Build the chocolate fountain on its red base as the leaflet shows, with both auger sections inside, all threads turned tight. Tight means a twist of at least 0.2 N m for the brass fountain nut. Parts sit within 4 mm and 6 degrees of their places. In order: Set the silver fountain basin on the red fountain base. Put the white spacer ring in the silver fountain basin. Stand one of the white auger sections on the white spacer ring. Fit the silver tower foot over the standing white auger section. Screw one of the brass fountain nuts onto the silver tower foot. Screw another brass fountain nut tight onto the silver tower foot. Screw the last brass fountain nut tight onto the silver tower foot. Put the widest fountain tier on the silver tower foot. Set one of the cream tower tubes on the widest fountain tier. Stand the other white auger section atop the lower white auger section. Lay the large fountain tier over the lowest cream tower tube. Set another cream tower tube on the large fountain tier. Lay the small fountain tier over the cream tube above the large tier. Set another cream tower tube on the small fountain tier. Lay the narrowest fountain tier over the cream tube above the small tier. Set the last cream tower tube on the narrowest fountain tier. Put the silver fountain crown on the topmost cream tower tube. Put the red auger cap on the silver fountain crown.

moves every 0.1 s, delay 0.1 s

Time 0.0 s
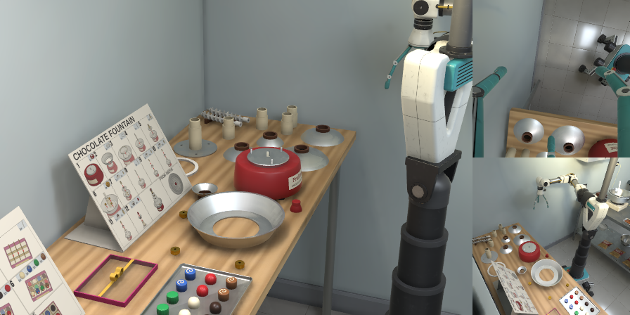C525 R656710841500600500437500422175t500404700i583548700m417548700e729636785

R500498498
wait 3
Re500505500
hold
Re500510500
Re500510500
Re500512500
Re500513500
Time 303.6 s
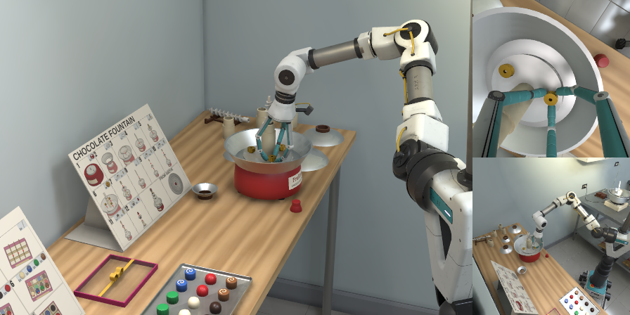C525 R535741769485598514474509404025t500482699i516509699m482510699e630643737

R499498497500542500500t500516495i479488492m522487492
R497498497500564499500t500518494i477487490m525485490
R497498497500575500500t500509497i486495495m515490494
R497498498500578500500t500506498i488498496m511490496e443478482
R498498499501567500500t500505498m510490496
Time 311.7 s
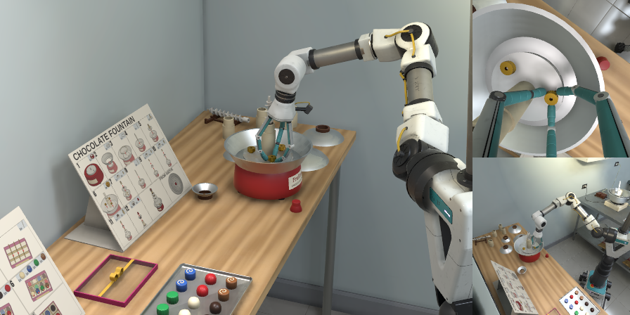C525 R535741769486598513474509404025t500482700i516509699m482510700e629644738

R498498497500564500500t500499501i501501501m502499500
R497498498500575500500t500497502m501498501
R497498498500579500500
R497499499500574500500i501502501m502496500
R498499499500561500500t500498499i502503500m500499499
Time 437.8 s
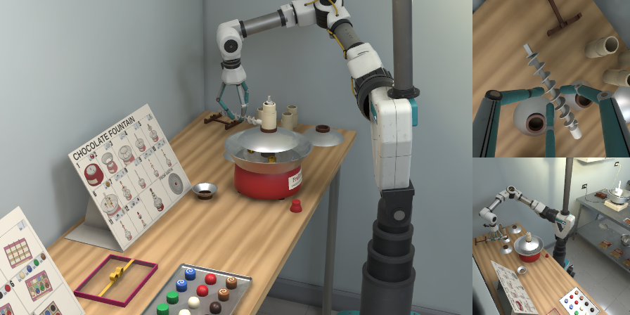C525 R508747867511598515599491489030t500479698i521512700m483508698e584653875

B494501501
B484505502
B472510503
B462514504
B453516506
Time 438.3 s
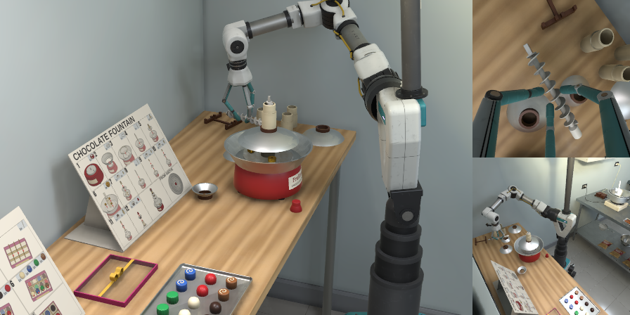C525 R515747865511598515599490490030t500479698i521512700m483508698e590653873

B445518507
B440520507
B437521507
B436521507
B438521507
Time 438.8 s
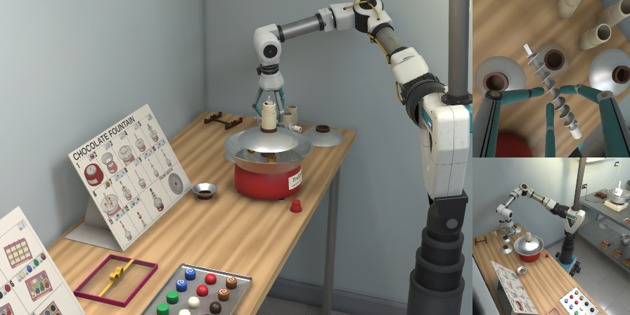C525 R542747851511598516599490493030t500479698i521512700m483508698e616653862

B442519507
Rm507501498 B448517506
B456515505
B466512504
B477508503
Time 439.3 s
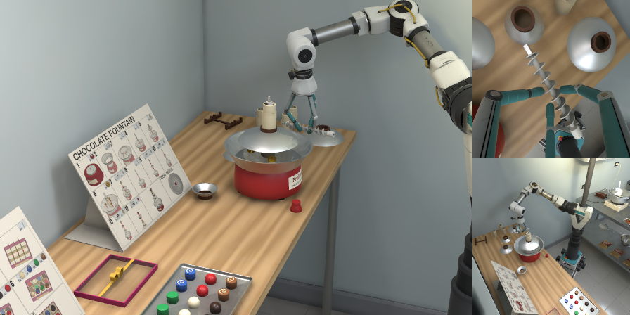C525 R569747839510598516599491495030t500479698i521512700m483508698e645653851

B489504502
hold
hold
hold
hold
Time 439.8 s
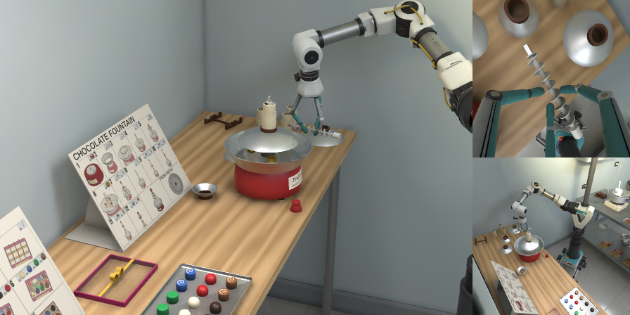C525 R571747838510598516599490495030t500479698i521512700m483508698e647653850

hold
hold
hold
hold
R500494496501500502500
R498488492502499505500
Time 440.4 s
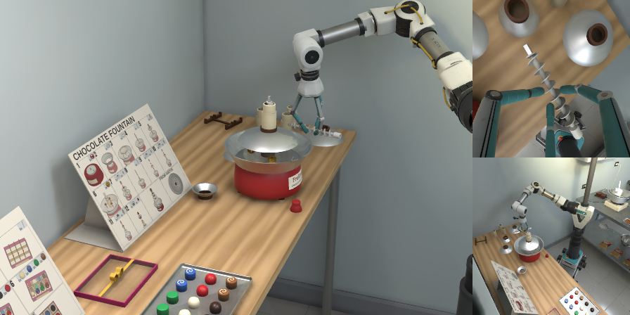C525 R571747838510598516599491495030t500479698i521512700m483508698e647653850

R495477486504498509500
R493467480506497513500
R490457473507496517500
R487450469508496520500
R486446466509495522500
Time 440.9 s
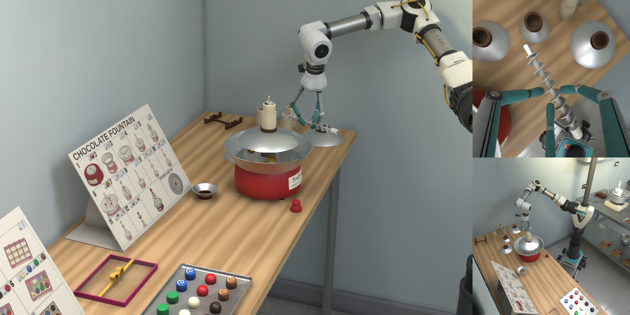C525 R567737832495597522600505498030t500479698i521512700m483508698e651649849

R485444465510495523500
R485443464510495524500e515477490
R485444464510495524500e514477489
R485444464510495524500e512477487
R484445465510495524500
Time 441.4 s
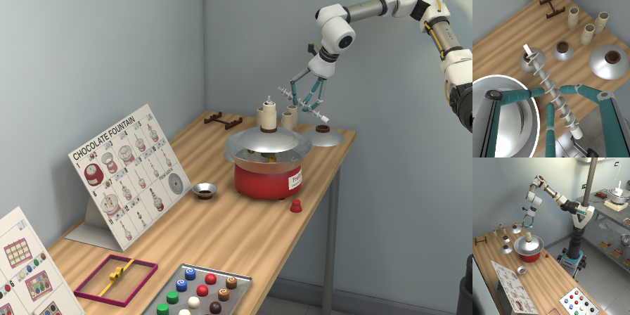C525 R559715820464588533593535507030t500479698i521512700m483508698e657639845

R484445464510495524500
R484445464510494524500
R484445465510494524500
R483446465510494524500e502483484
R483446465510495524500e495490488
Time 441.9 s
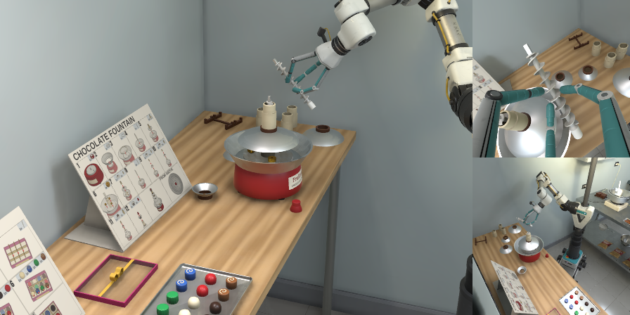C525 R550693807437567540577561520030t500479698i521512700m483508698e661628837

R483447465510495524500e488498494
R482449466510495525500e486498493
R482453466510494525500e480502495
R482461466510494525500e473506496
R482471466510495524500e465511496
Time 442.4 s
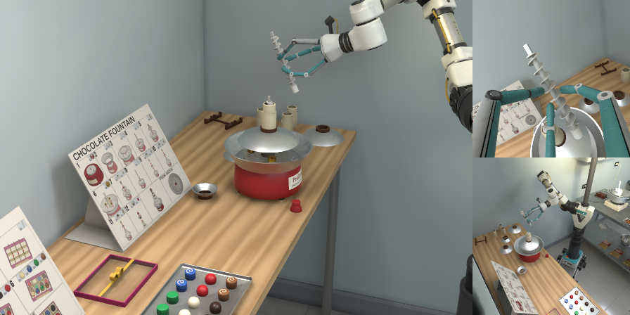C525 R541672794417538541553578534030t500479698i521512700m483508698e657624832

R482485467510495524500e459513493
R482496469509495523500e456515491
R485505472508495521500e456517491
R488510476506496517500e461515490
R492511483505497512500
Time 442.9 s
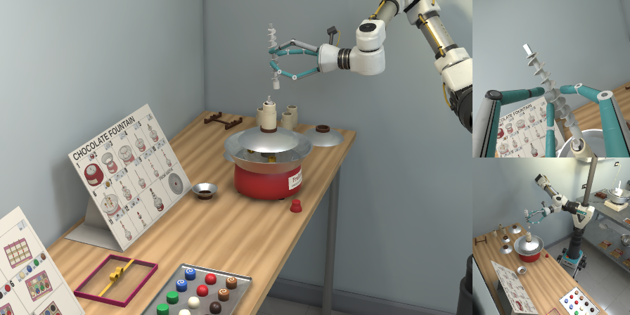C525 R534667783408507539526585546030t500479698i521512700m483508698e642628828

R496510489503498508500
R499507494
hold
Ri489492496m506501499
hold
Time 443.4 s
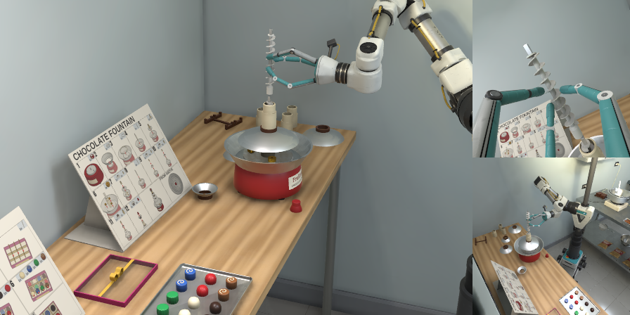C525 R532670779407498537517585549030t500479698i521512700m483508698e634630824

hold
R502499500
R502500501500501500500
R502503502
R502505502500502501500
